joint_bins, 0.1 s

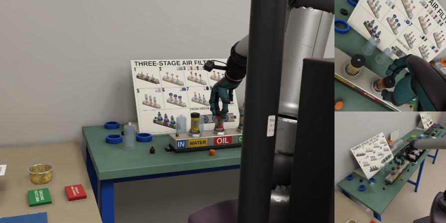R joints 69 15 53 104 -6 32 -12, 520 -148 117, -2 -1 -100, 100 -9 -2, 34, tips 15 23 124, 24 71 125, 7 72 125, -10 40 66, -22 39 60. Torso joints 584. Base. Camera -508 519 409, 88 -41 -23, -41 -91 2

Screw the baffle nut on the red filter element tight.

129 150 138 114 124 153 92 91 128 128 128 128 128 128 128 128 128 128 128 128 128 128 128 128 128 128 128
